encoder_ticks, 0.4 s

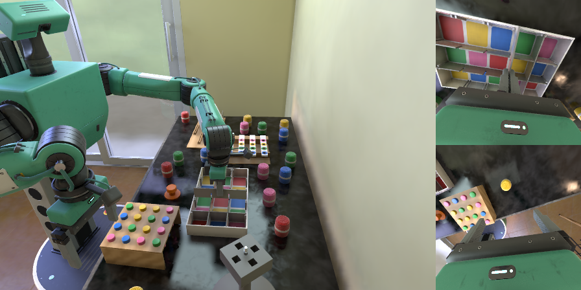R joints 113 72 -101 110 101 -98 38, 509 -415 241, 0 0 -100, 0 -100 0, 110. L joints 85 7 -89 69 84 -88 72, 664 -36 78, 0 0 -100, 17 -99 0, 2. Torso joints 480. Base. Camera 873 -715 684, -25 82 -51, 96 28 -4
3337,2863,902,3294,3193,930,2480,110,3010,2132,1034,2834,3009,1046,2863,2,480,0,0,2048

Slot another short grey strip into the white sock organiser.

3337,2862,902,3293,3193,930,2480,110,3000,2130,1030,2829,3002,1053,2860,0,480,0,0,2048
